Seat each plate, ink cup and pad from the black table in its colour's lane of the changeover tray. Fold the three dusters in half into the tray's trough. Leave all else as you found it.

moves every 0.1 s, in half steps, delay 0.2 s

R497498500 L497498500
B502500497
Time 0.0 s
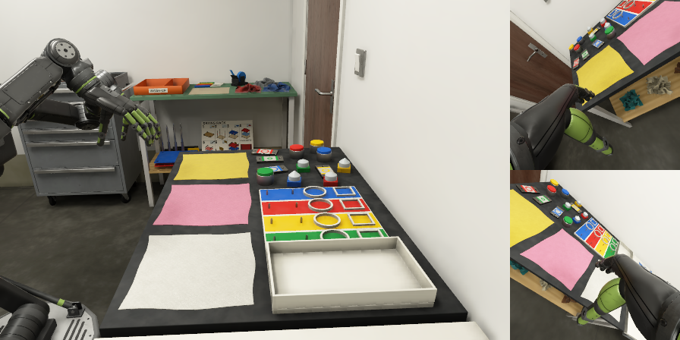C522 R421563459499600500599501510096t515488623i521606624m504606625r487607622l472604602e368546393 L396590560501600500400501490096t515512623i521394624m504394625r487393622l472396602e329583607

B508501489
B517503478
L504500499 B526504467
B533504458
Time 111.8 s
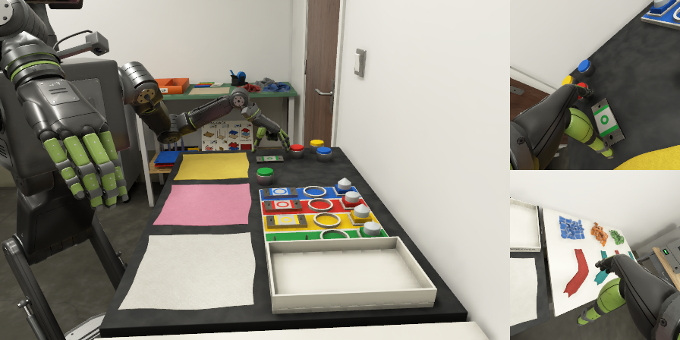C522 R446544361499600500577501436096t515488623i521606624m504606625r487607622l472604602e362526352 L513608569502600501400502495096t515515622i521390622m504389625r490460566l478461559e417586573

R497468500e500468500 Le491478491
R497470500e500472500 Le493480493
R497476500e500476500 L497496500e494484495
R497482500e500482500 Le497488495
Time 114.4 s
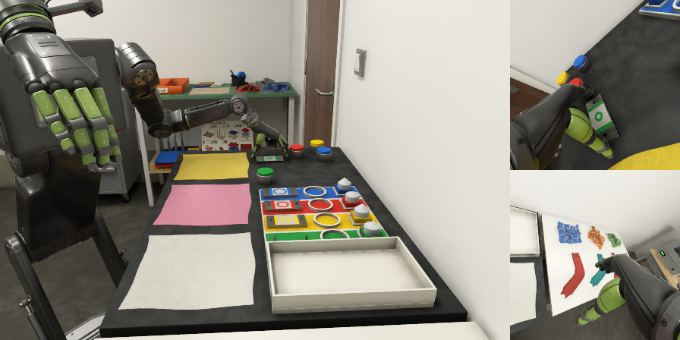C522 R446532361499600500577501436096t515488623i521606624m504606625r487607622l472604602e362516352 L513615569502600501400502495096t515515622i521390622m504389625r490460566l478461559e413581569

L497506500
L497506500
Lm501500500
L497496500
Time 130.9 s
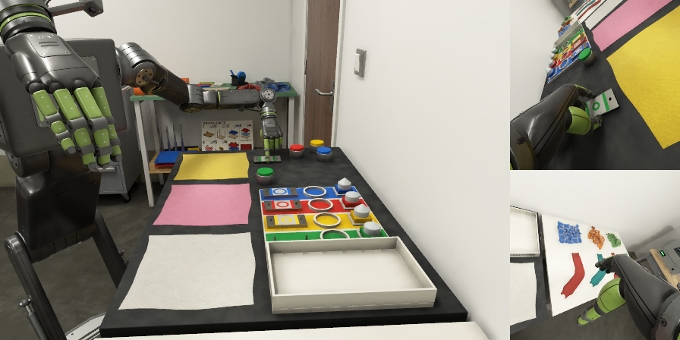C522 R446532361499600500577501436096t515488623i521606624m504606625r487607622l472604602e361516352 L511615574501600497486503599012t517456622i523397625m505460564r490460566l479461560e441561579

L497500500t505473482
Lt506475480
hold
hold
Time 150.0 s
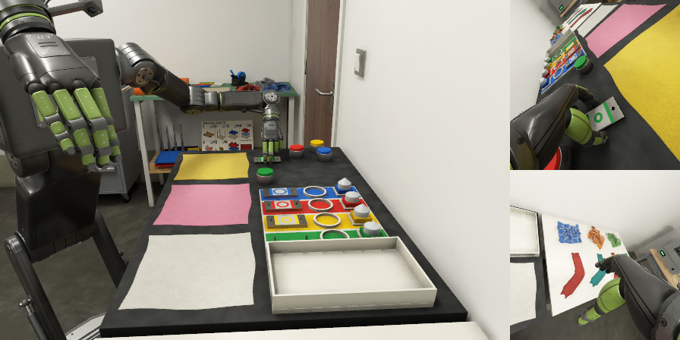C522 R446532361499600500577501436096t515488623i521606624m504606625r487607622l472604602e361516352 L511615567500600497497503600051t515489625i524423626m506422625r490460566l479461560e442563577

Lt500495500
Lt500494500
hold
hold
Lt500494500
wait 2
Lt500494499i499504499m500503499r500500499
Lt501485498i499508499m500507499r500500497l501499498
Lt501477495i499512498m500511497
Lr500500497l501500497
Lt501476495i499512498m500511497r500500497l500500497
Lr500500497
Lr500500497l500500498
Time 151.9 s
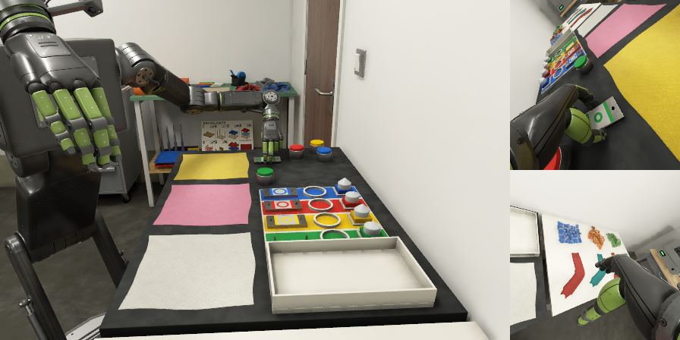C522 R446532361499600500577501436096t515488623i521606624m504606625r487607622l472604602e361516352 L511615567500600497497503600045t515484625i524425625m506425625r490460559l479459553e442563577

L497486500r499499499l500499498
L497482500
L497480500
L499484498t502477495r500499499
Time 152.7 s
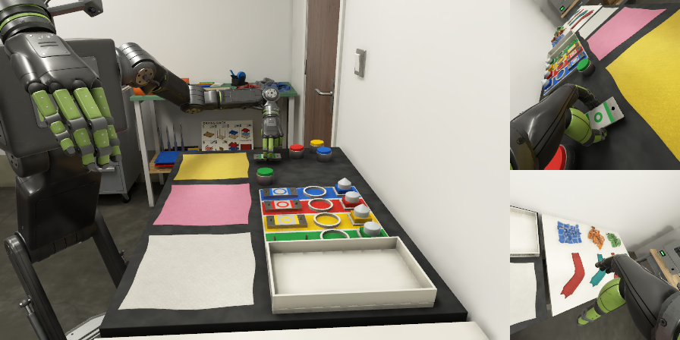C522 R446532361499600500577501436096t515488623i521606624m504606625r487607622l472604602e361516352 L511612566500600497498503600045t515484624i524425625m506424625r490458556l478458551e442562578

L498494497
L498486487
L500476473
L499468461
L501464453
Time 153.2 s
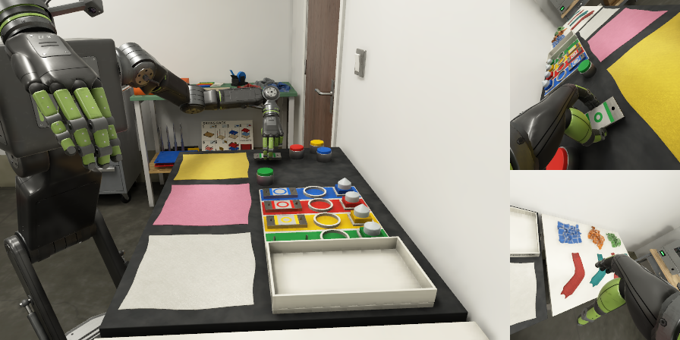C522 R446532361499600500577501436096t515488623i521606624m504606625r487607622l472604602e361516352 L511610565500600497498503600045t515484624i524425625m506424625r490458556l478458551e442562578

L502460447
L502460444
L501466443499500498500
L500476438497500500500
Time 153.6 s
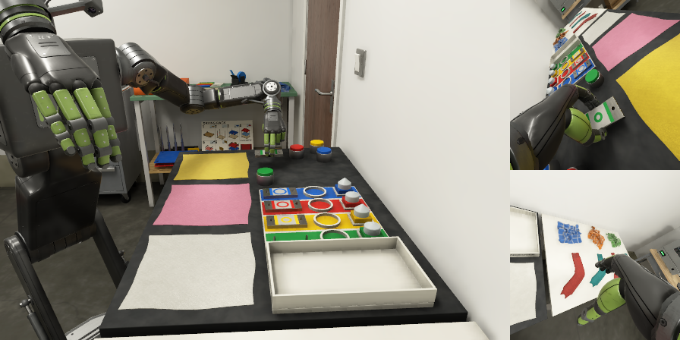C522 R446532361499600500577501436096t515488623i521606624m504606625r487607622l472604602e361516352 L512603554500600497498503600045t515484624i524425625m506424625r490458556l478458551e441562578

L499486437496500501500
L501492436494500499500
L500494434494500499500e510504493
L500496434494500499500
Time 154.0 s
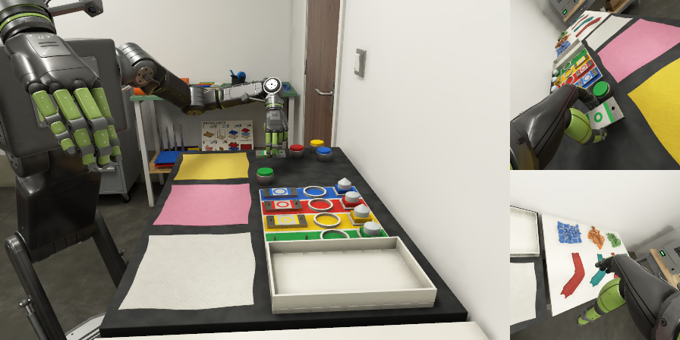C522 R446532361499600500577501436096t515488623i521606624m504606625r487607622l472604602e361516352 L513600541500600495498505600045t515484624i524425625m506424625r490458556l478458551e443563576

L498494432494500499500
L498494432494500499500
L500494434494500499500
L500494434494498499500
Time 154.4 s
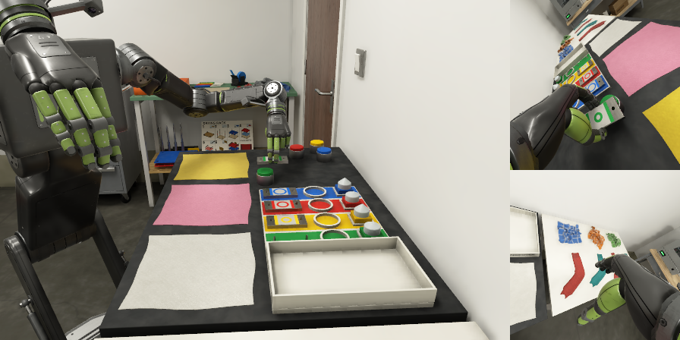C522 R446532361499600500577501436096t515488623i521606624m504606625r487607622l472604602e361516352 L514600524500600491498509600045t515484624i524425625m506424625r490458556l478458551e446565574

L501494433494498499500
L500496434494500499500
L500494434494500499500
L500494434493500500500
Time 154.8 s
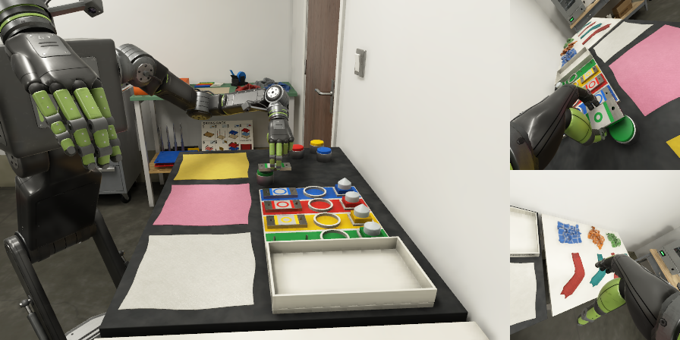C522 R446532361499600500577501436096t515488623i521606624m504606625r487607622l472604602e361516352 L515600509500599488497512599045t515484624i524425625m506424625r490458556l478458551e451566570

L500494434
L500496434494500499500
L500494434494500499500
L498494432494498499500
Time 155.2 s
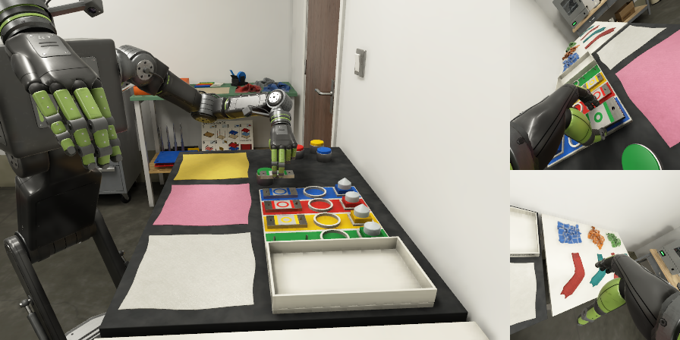C522 R446532361499600500577501436096t515488623i521606624m504606625r487607622l472604602e361516352 L516600496500599485497515599045t515484624i524425625m506424625r490458556l478458551e455568567

L500494434494498499500
L498496435494500499500
L500494434494500499500
L500494434493500500500
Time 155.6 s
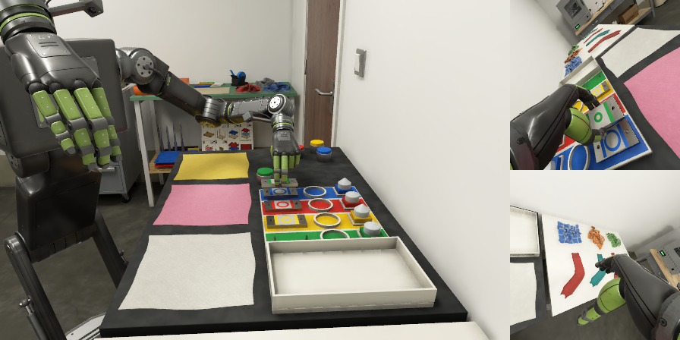C522 R446532361499600500577501436096t515488623i521606624m504606625r487607622l472604602e361516352 L517600480500598480497520598045t515484624i524425625m506424625r490458556l478458551e461571558

L500494434
L498496435494498499500
L498494435494498499500t503477495m499511497r500499500
L500494434494500499500
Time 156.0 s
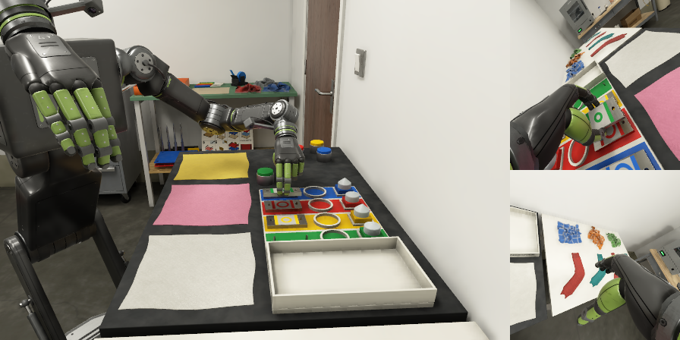C522 R446532361499600500577501436096t515488623i521606624m504606625r487607622l472604602e361516352 L518600467499597477497523597045t515484624i524425625m506424625r490458556l478458551e464573551

L500494434494500499500
L500496434494500499500
L500494434494500499500
L498494435496500501500
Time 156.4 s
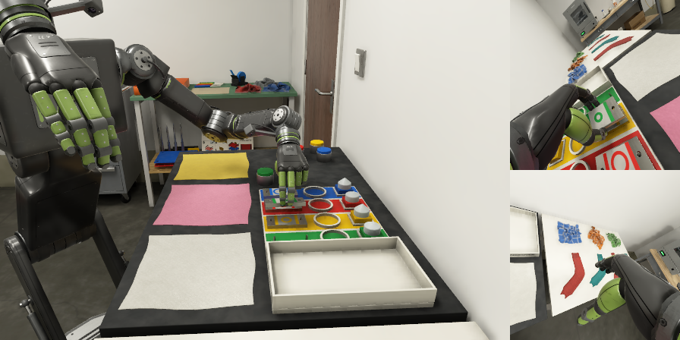C522 R446532361499600500577501436096t515488623i521606624m504606625r487607622l472604602e361516352 L518600452500596474497526596045t516484624i524425625m506425625r490457556l478458551e468577541

L498494435496500501500
L499496437494498499500
L500508451
L498520467497500500500t500477496
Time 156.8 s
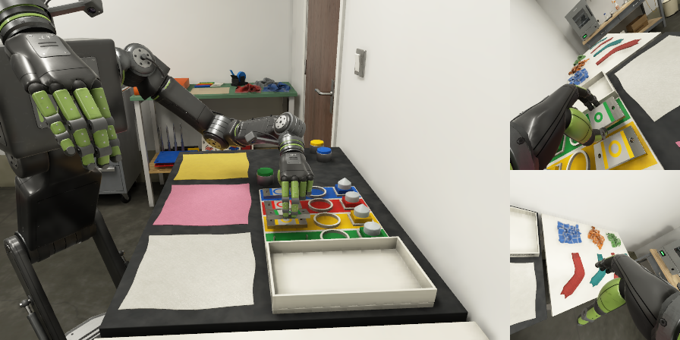C522 R446533360499600500577501436096t515488623i521606624m504606625r487607622l472604602e361516352 L519600436499595470496530595045t516484624i524425625m506425625r490457556l478458551e471579526

L498524484
L498520494
L497512500
hold
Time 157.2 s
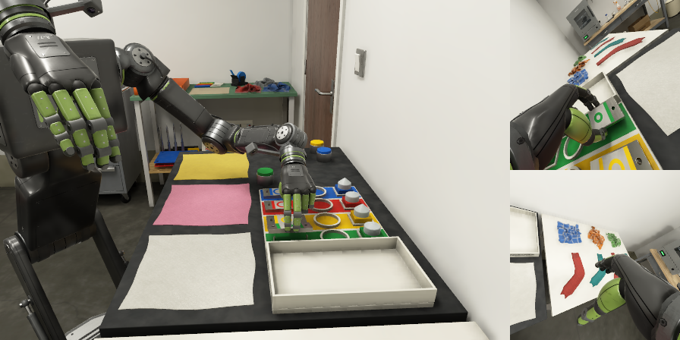C522 R446533360499600500577501436096t515488623i521606624m504606625r487607622l472604602e361516352 L520605431499595469496531595045t515485625i524425625m506425625r490457556l478458551e470580522

hold
L498494501
hold
L501496502
L504498502499502498500
L501500502
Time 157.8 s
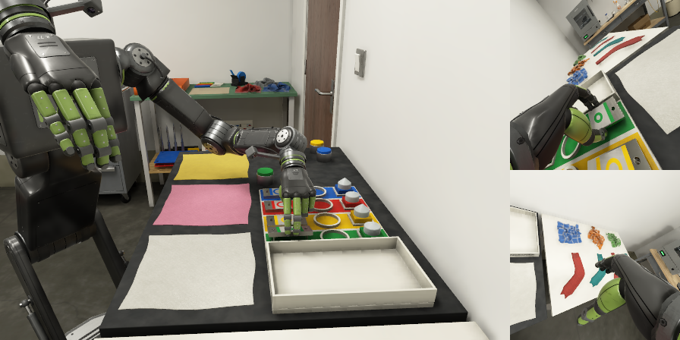C522 R446532360499600500577501436096t515488623i521606624m504606625r487607622l472604602e361516352 L520606431499595469496531595045t515485625i524425625m506425625r490457556l478458551e470580522

L498500501
L498500501
L498500501
L496500501
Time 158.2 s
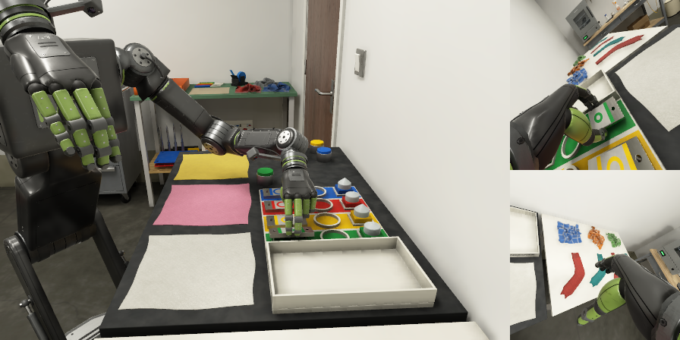C522 R446533360499600500577501436096t515488623i521606624m504606625r487607622l472604602e361516352 L520607431500595468497532595045t515485625i524425625m506425625r490457556l478458551e470581521

L496502501
L498502501
L498502501
hold
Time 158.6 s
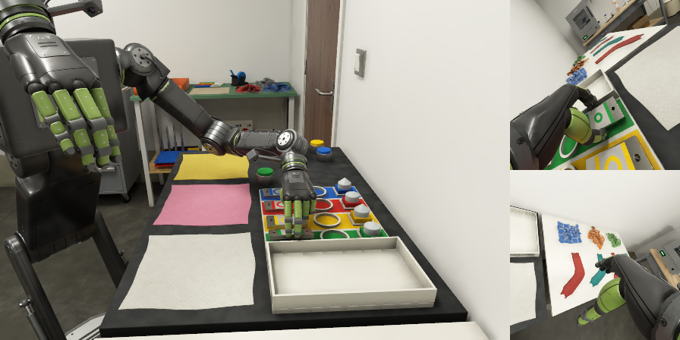C522 R446532360499600500577501436096t515488623i521606624m504606625r487607622l472604602e361516352 L520608431500595468497532595045t515485625i524425625m506425625r490457556l478458551e470581521

L497500500
hold
hold
L498498501t500482497i500508499m500507499
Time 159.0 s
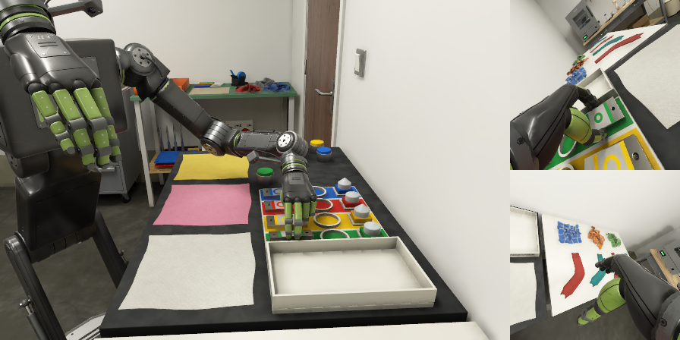C522 R446532360499600500577501436096t515488623i521606624m504606625r487607622l472604602e361516352 L520609431500595468497532595045t515485625i524425625m506425625r490457556l478458551e469581521

Lt500494500i500503500m500502500
Lt500501500i500499500m500499500
Lt500503500i500497500m500497500
Lt500505500i500494500m500494500
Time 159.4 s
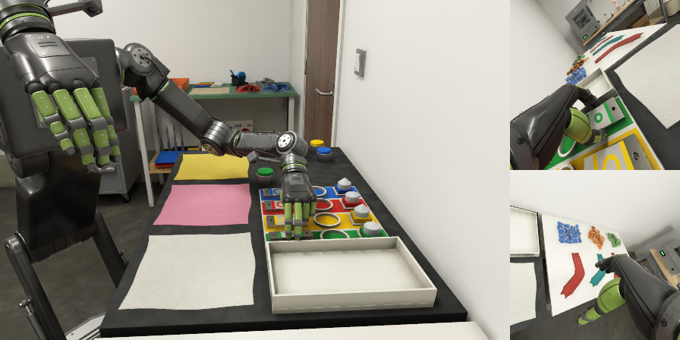C522 R446532360499600500577501436096t515488623i521606624m504606625r487607622l472604602e361516352 L520609431500595468497531595044t515485625i524426626m506426625r490457556l478458551e469581521

hold
Lt500504500
Lt500504500
Lt500505500
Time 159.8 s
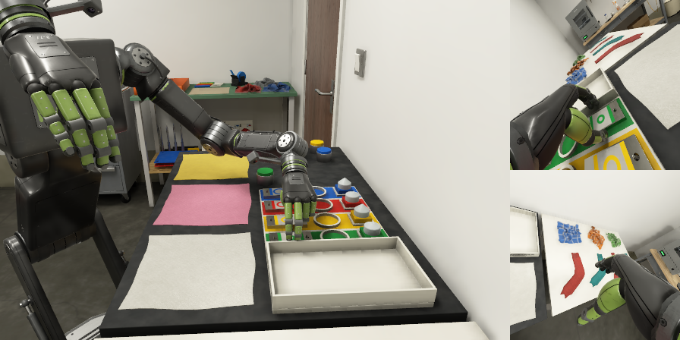C522 R446533360499600500577501436096t515488623i521606624m504606625r487607622l472604602e361516352 L520609430500595468497532595053t515488625i524420626m506420625r490457556l478458551e469581521

hold
hold
Lt500505500
Lt500505499
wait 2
L498492504t500504500
L498482504
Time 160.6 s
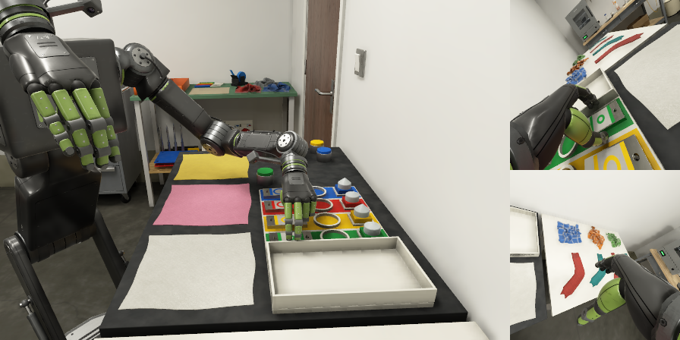C522 R446533360499600500577501436096t515488623i521606624m504606625r487607622l472604602e361516352 L520609430500595468497532595056t515491624i524420626m506420625r490457556l478458551e469581521

L498472504t500499501i500499500r500501502l500501501
L497466507t500495500r500500504l501502505
L497464510t500494500r500501504l500501504
L497464510t500495500r500502507l501502504
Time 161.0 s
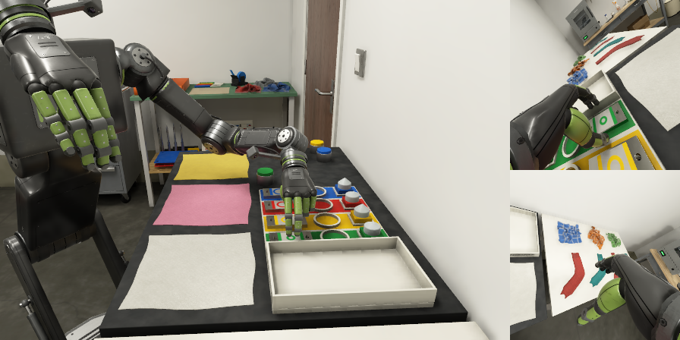C522 R446533360499600500577501436096t515488623i521606624m504606625r487607622l472604602e361516352 L520605431500595468497531595059t515493624i524420626m506420625r490458557l478459551e470580522

L498466511r500502505l500501504
L497470510r500501504l501501504
L499476508r500500502
L499482506
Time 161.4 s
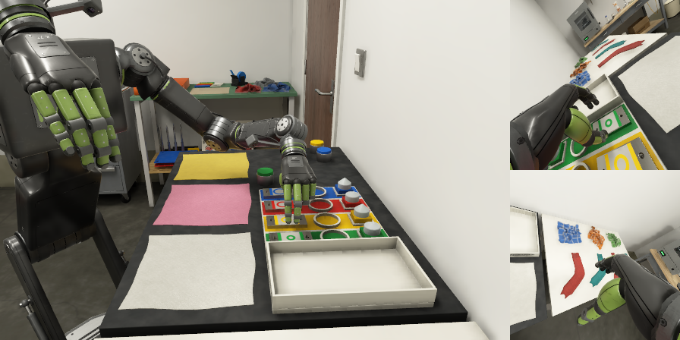C522 R446532360499600500577501436096t515488623i521606624m504606625r487607622l472604602e361516352 L520598433500595468497532595053t515488624i524420626m506420625r490460564l479461557e471579524

Lr500500501l500500501
hold
hold
L495496513503492500500t500510500i500489500m500489500
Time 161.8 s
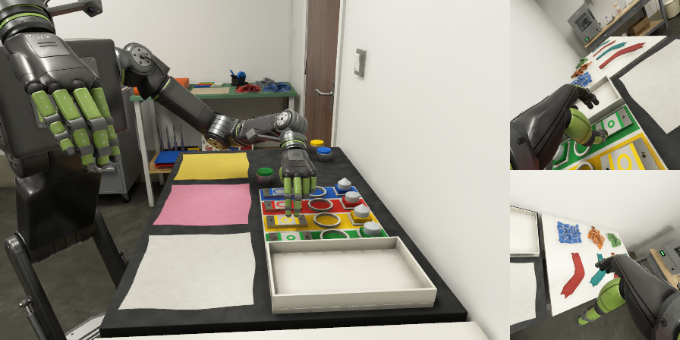C522 R446532360499600500577501436096t515488623i521606624m504606625r487607622l472604602e361516352 L520596434500595468497532595053t515488625i524420626m506420625r490460566l479461559e472578525

L494496529503484500500
L493498542504480502500
L492498550503476505500
L492498555503472505500
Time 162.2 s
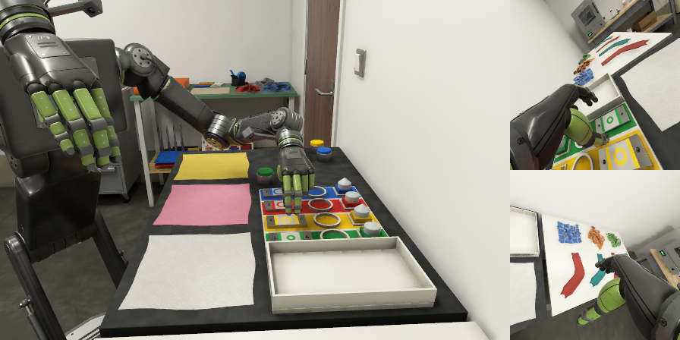C522 R446533360499600500577501436096t515488623i521606624m504606625r487607622l472604602e361516352 L519596440502596470487530595072t515497625i524409626m506410625r490459566l479461559e470578531

L491498556505470504500
L491498556505470504500
L491498556505470504500
L491498556505470504500
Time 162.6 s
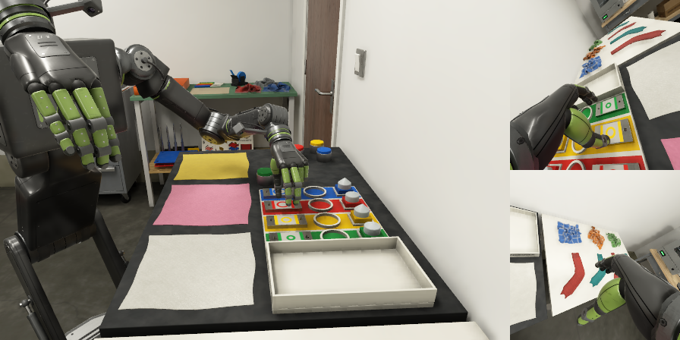C522 R446532360499600500577501436096t515488623i521606624m504606625r487607622l472604602e361516352 L517596452505596474466526590074t515498625i524409626m506409625r490459566l479461559e464578543

L491496556505470504500
L489498557505470504500
L491498556505470504500
L492498557505470504500
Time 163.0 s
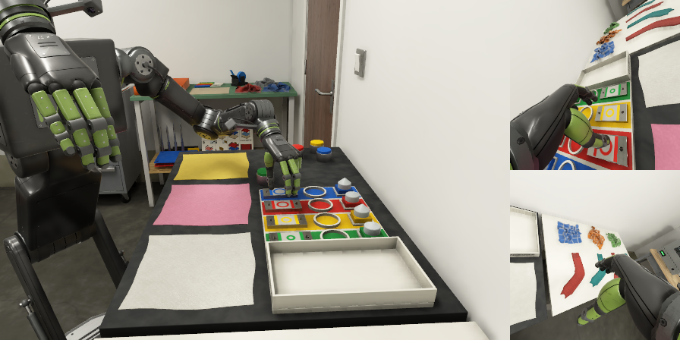C522 R446532360499600500577501436096t515488623i521606624m504606625r487607622l472604602e361516352 L515596464507597478445522581074t515498625i524409626m506409625r490459566l479461559e458578553

L491498556505470504500e467506523
L491498556505470504500e467508519
L491498556506470505500e470506516
L491498556506470505500
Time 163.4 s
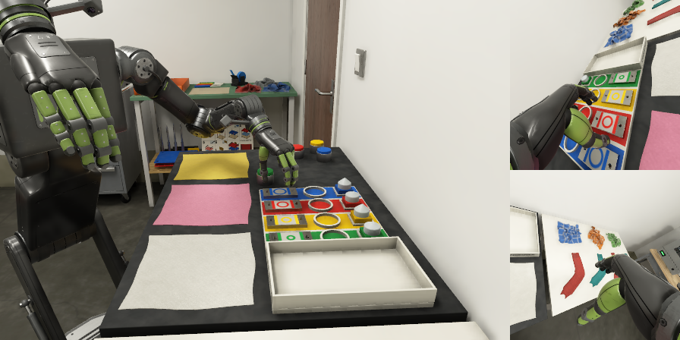C522 R446532361499600500577501436096t515488623i521606624m504606625r487607622l472604602e361516352 L514596477509598483428518567074t515498625i524409626m506409625r490459566l479461559e450579559

L491498556505472504500
L491498556507472503500
L491498556508470504500
L491498556506470505500
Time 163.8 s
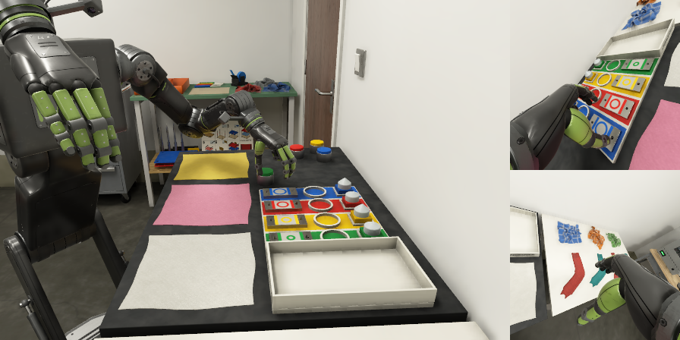C522 R446532361499600500577501436096t515488623i521606624m504606625r487607622l472604602e362516352 L512596489509599488414513549074t515498625i524409626m506409625r490459566l479461559e443580563

L491498556505470504500
L491498556505470504500
L491498556505470504500
L491498556505470504500
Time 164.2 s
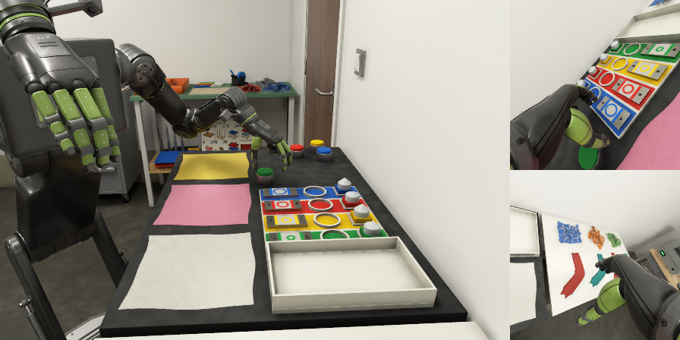C522 R446532360499600500577501436096t515488623i521606624m504606625r487607622l472604602e362516352 L510596502507600494405509529074t515498625i524409626m506409625r490459566l479461559e437581564

L491498556505470504500
L492500555506470505500
L493504552506472505500
L493520539504480502500
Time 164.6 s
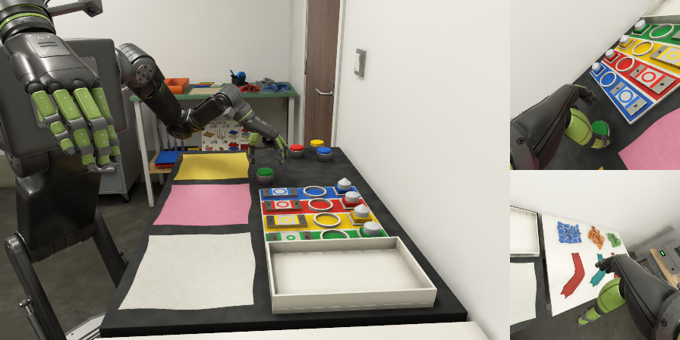C522 R446532361499600500577501436096t515488623i521606624m504606625r487607622l472604602e362516352 L508596514505600498400505506074t515498625i524409626m506409625r490459566l479461559e432582565

L495538523503488500500
L495548511
L498552504
L498542501500500500500
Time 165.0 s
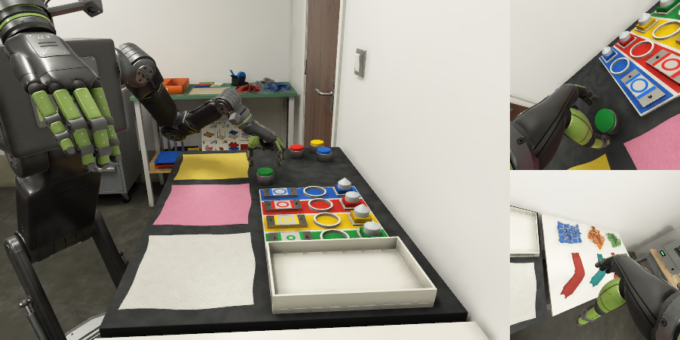C522 R446532361499600500577501436096t515488623i521606624m504606625r487607622l472604602e362516352 L507604520503600501400503496074t515498625i524409626m506409625r490459566l479461559e426584565

L497530500
L497514500
hold
L498498501
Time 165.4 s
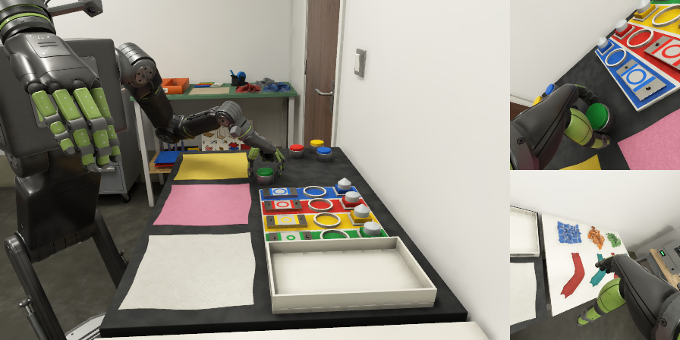C522 R446532360499600500577501436096t515488623i521606624m504606625r487607622l472604602e362516352 L507611520503600501400503496074t515498625i524409626m506409625r490459566l479461559e423585564

hold
Lt500495500i500504500m500505500
L497500500
L497502500i500504500m500505500
L498502501t500496500i500504500m501505500
Lt500496500i500505500m501505500
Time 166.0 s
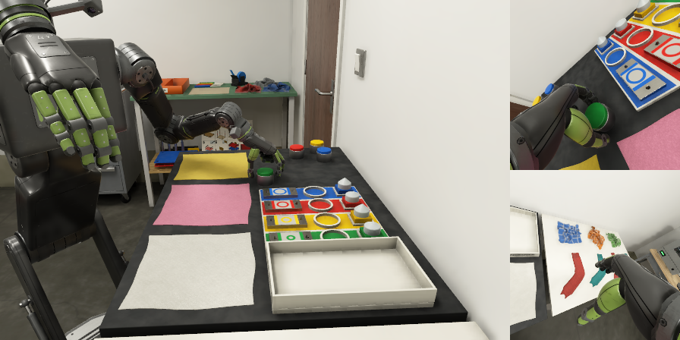C522 R446532361499600500577501436096t515488623i521606624m504606625r487607622l472604602e362516352 L507611520503600501400503496066t515494625i524412626m506413625r490459566l479461559e422585564

Lm500505500
Lt500496500i500505500m500505500
Lt500496500i500505500m500505500
Lt500496500i500505500m500505500
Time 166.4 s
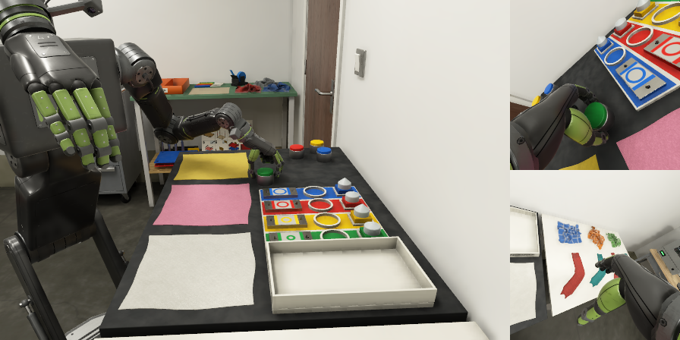C522 R446532360499600500577501436096t515488623i521606624m504606625r487607622l472604602e362516352 L507612520503600501400503496058t515490625i524417626m507418625r490459566l479461559e422585564

Lt500496500i500501500m499500500
Li500502500m500502500
Lt500488498i499506499m500506498r500500498l500499498
Lt501480497i499510499m500510498r500500497l501500497
Lt501479496i499511498m500511497l501499497
Lt501478496i499512498m500512497r500500497l501499497
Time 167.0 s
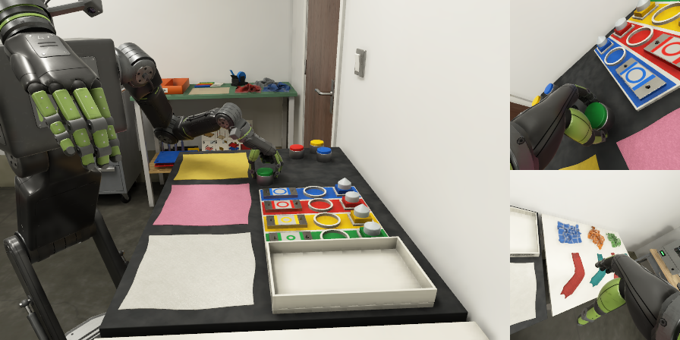C522 R446532360499600500577501436096t515488623i521606624m504606625r487607622l472604602e362516352 L507612520503600501400503496050t515486624i524421625m506422625r490459565l478461558e422585564

Li499512498r500500497
Ll500500498
L497494500r500500497l500500498
L497480500
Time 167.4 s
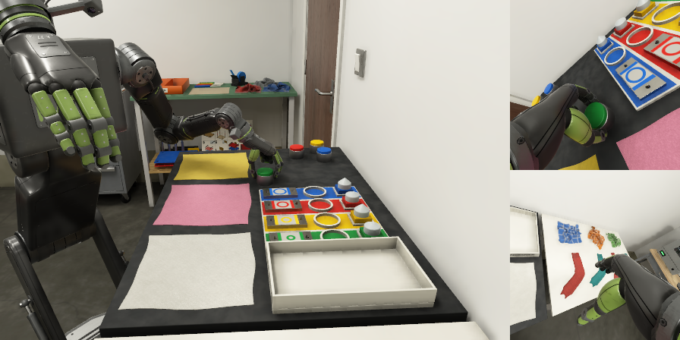C522 R446532360499600500577501436096t515488623i521606624m504606625r487607622l472604602e362516352 L507612520503600501400503496049t515486624i524421625m506423625r490459561l479460555e422585564

L500464500r500499497l500499498
L500450497
L501444494
L506450484t502477496r499499498l500499499e544488500
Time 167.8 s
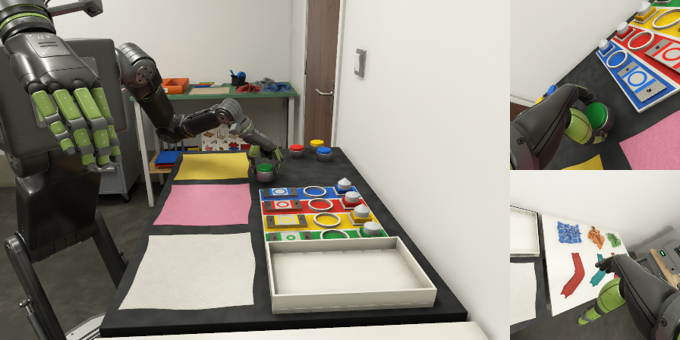C522 R446532361499600500577501436096t515488623i521606624m504606625r487607622l472604602e362516352 L507607520503600501400503496049t515486624i524422625m506423625r490459558l479459553e424585564

L510464469
L516478454
L523490442
L524496437
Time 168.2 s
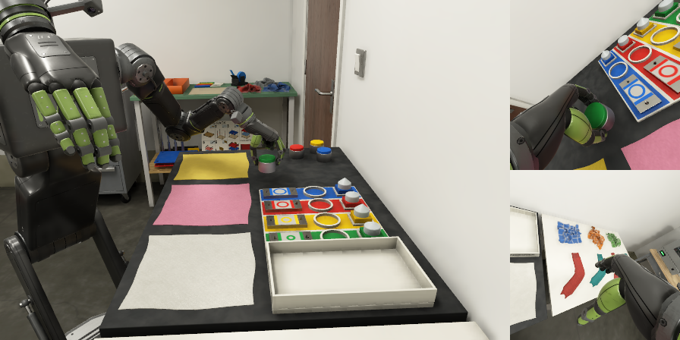C522 R446532361499600500577501436096t515488623i521606624m504606625r487607622l472604602e362516352 L510598513503600501400503496049t515486624i524422625m506423625r490458556l478458551e435583562

L522496438
L522496438
L523496439
L522496438
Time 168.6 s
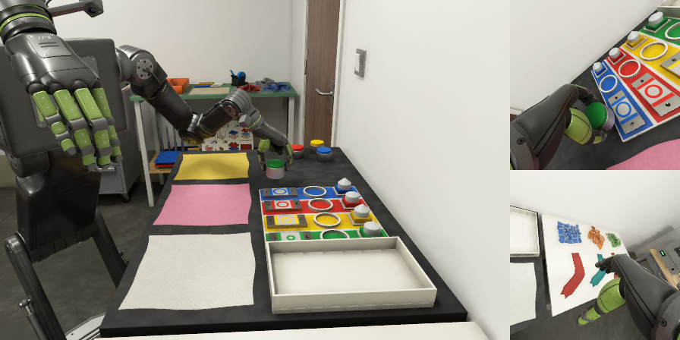C522 R446533360499600500577501436096t515488623i521606624m504606625r487607622l472604602e362516352 L516598500503600501400503496049t515486624i524422625m506423625r490458556l478458551e448584553

L524496437
L524496437
L524496437
L522496438
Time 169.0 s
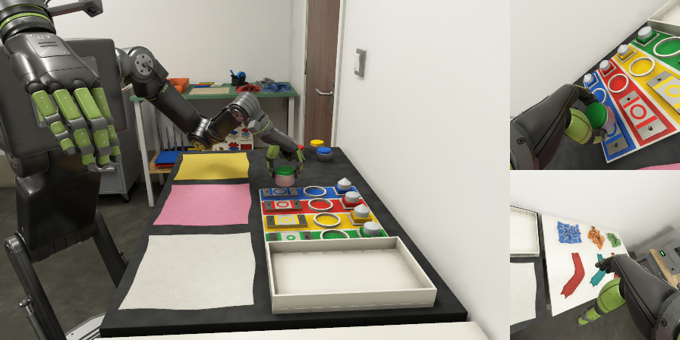C522 R446532360499600500577501436096t515488623i521606624m504606625r487607622l472604602e361516352 L522598486503600501400503496049t515486624i524422625m506423625r490458556l478458551e457585542

L522496438
L522496438
L524496437
L525496438
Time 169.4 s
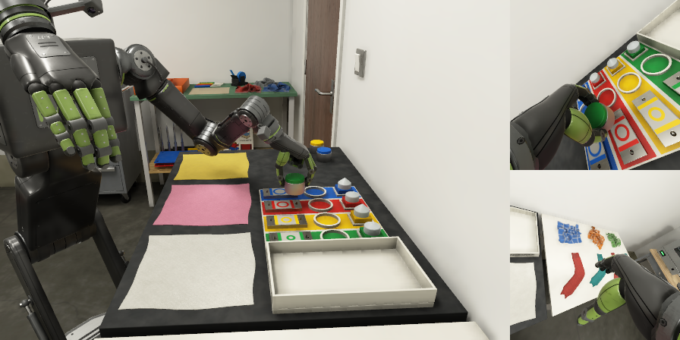C522 R446532360499600500577501436096t515488623i521606624m504606625r487607622l472604602e361516352 L528598472503600501400503496049t515486624i524422625m506423625r490458556l478458551e463585528

L524496437
L522496438
L523496439
L523496439
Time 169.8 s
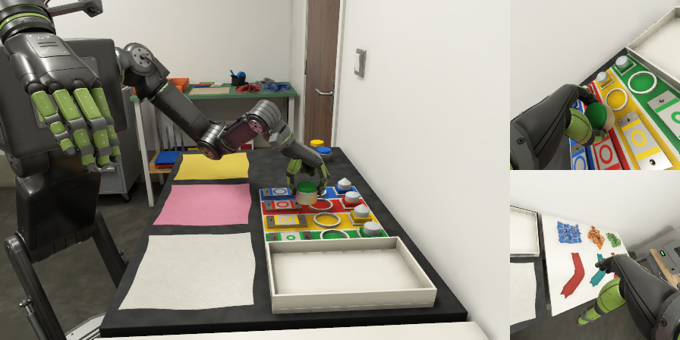C522 R446533360499600500577501436096t515488623i521606624m504606625r487607622l472604602e361516352 L534598459502600501400502496049t515486624i524422625m506423625r490458556l478458551e468583515

L522496438
L522496438
L523496439e515470445
L523496439
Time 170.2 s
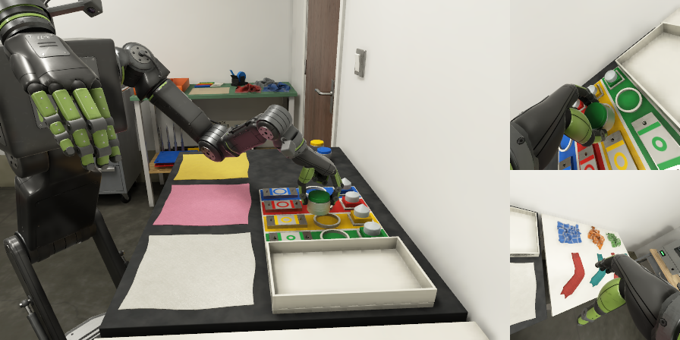C522 R446533360499600500577501436096t515488623i521606624m504606625r487607622l472604602e361516352 L539598447502600501400502496049t515486624i524422625m506423625r490458556l478458551e471580505

L523498442t503477496r500499499l500500499
L514512458
L508524477
L501528492
